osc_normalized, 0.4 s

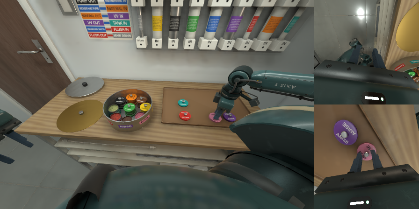R 275 -449 853, 0 0 -100, -58 81 0, 28. L 383 265 949, -1 0 -100, 71 -70 0, 36. Base. Head -26 44. Camera 103 -36 1249, 64 -31 -70, -44 -90 0

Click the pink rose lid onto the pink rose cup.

[0.000, 0.002, -0.030, 0.000, 0.000, 0.000, 0.49, 0.000, 0.000, 0.000, 0.000, 0.000, 0.000, 0.35, 0.000, 0.000, 0.000, 0.000, 0.000]
